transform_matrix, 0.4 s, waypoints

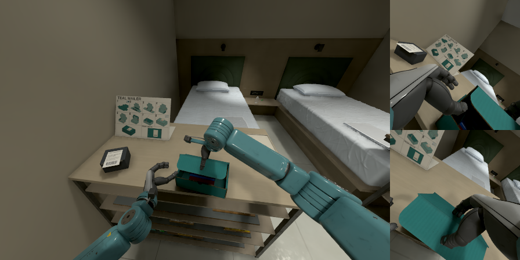R 542 -2 172, -13 20 -97, 97 -16 -16, 61, tips 16 8 124, 21 83 126, 4 86 125. L 509 138 145, 75 -63 -21, -64 -76 1, 47, tips 15 -16 124, 21 -78 125, 4 -78 125. Base. Head 4 34. Camera 153 6 591, 83 6 -56, 7 -100 0
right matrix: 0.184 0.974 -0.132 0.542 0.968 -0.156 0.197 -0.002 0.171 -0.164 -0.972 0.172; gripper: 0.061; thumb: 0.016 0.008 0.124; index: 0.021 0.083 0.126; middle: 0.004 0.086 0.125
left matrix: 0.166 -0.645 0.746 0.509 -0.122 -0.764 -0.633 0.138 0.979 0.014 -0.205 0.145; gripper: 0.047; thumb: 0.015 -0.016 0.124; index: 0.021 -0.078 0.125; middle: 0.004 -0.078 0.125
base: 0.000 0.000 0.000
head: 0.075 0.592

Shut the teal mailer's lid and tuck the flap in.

right matrix: 0.189 0.982 -0.006 0.541 0.967 -0.185 0.175 -0.002 0.170 -0.039 -0.985 0.163; gripper: 0.054; thumb: 0.015 0.014 0.124; index: 0.021 0.080 0.126; middle: 0.004 0.082 0.125
left matrix: 0.164 -0.645 0.747 0.512 -0.122 -0.764 -0.633 0.193 0.979 0.012 -0.204 0.166
head: 0.074 0.593
